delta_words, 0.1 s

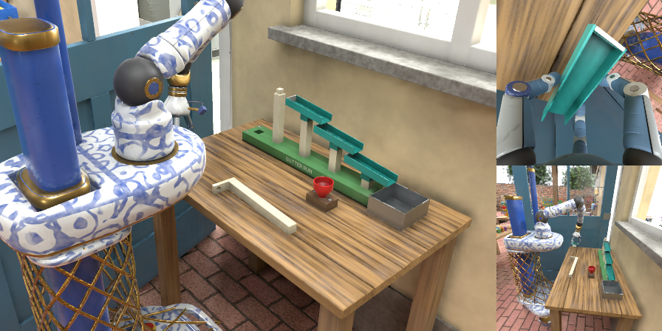R -233 710 1442, -10 97 -23, -73 -23 -64, 59, tips 0 -40 147, 31 20 146, -31 20 146. Base. Camera 800, 1 48 88, 100 -1 0

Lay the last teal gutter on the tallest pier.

R right 11 up 13 away 5 cw 6 tipright 2 close 15t500507499i496496499m503496499 B500500500
